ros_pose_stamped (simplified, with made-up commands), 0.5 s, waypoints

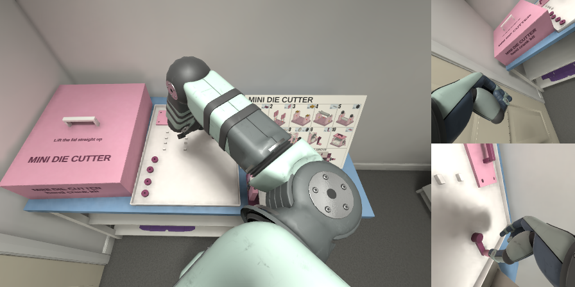R 483 -420 68, -35 -35 -87, 71 -71 0, 21, tips 13 16 104, 13 63 105, 5 36 62, -8 34 56. L 387 414 249, -1 -1 -100, -94 35 0, 0, tips 18 -36 68, 15 -37 104, 5 -36 63, -9 -34 56. Base. Head -45 56. Camera 105 -49 740, 39 -39 -83, -71 -71 0
right_pose: {position: {x: 0.4828, y: -0.4202, z: 0.0685}, orientation: {x: 0.893, y: 0.369, z: -0.237, w: 0.096}}
right_gripper: {position: 0.0210}
right_thumb: {thumb_x: 0.0128, thumb_y: 0.0161, thumb_z: 0.1043}
right_index: {index_x: 0.0126, index_y: 0.0630, index_z: 0.1053}
right_middle: {middle_x: 0.0051, middle_y: 0.0364, middle_z: 0.0622}
right_ring: {ring_x: -0.0085, ring_y: 0.0336, ring_z: 0.0556}
left_pose: {position: {x: 0.3872, y: 0.4136, z: 0.2486}, orientation: {x: 0.570, y: -0.822, z: 0.001, w: 0.005}}
left_gripper: {position: 0.0000}
left_thumb: {thumb_x: 0.0180, thumb_y: -0.0364, thumb_z: 0.0676}
left_index: {index_x: 0.0151, index_y: -0.0373, index_z: 0.1035}
left_middle: {middle_x: 0.0047, middle_y: -0.0363, middle_z: 0.0627}
left_ring: {ring_x: -0.0086, ring_y: -0.0341, ring_z: 0.0560}
base: {forward: 0.0000, left: 0.0000, turn_left: 0.000}
head: {pan: -0.784, tilt: 0.978}

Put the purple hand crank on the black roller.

right_pose: {position: {x: 0.4827, y: -0.4194, z: 0.0181}, orientation: {x: 0.895, y: 0.360, z: -0.244, w: 0.102}}
right_gripper: {position: 0.0208}
right_thumb: {thumb_x: 0.0127, thumb_y: 0.0163, thumb_z: 0.1043}
right_index: {index_x: 0.0125, index_y: 0.0631, index_z: 0.1053}
right_middle: {middle_x: 0.0047, middle_y: 0.0366, middle_z: 0.0614}
right_ring: {ring_x: -0.0085, ring_y: 0.0336, ring_z: 0.0558}
left_pose: {position: {x: 0.3875, y: 0.4137, z: 0.2485}, orientation: {x: 0.570, y: -0.822, z: 0.001, w: 0.005}}
left_thumb: {thumb_x: 0.0181, thumb_y: -0.0369, thumb_z: 0.0675}
left_index: {index_x: 0.0149, index_y: -0.0390, index_z: 0.1038}
left_middle: {middle_x: 0.0047, middle_y: -0.0363, middle_z: 0.0626}
left_ring: {ring_x: -0.0086, ring_y: -0.0341, ring_z: 0.0559}
base: {forward: -0.0001, left: 0.0000, turn_left: 0.000}
